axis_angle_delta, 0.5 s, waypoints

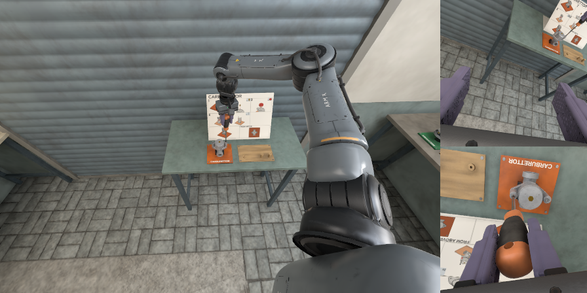R 418 -637 287, -1 0 -100, 71 71 -1, 33. L 546 244 499, 24 -82 -53, -85 -44 30, 94. Base. Head -65 52. Camera 191 -68 862, 26 -56 -79, -91 -42 0

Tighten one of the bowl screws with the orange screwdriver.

right position: 0.0 -0.1 0.7; rotation: 0.01 -0.01 1.00 42.4; gripper: 2.3
left position: 0.0 0.0 0.0
base: 0.0 0.0 0.0
head: 0.1 0.0
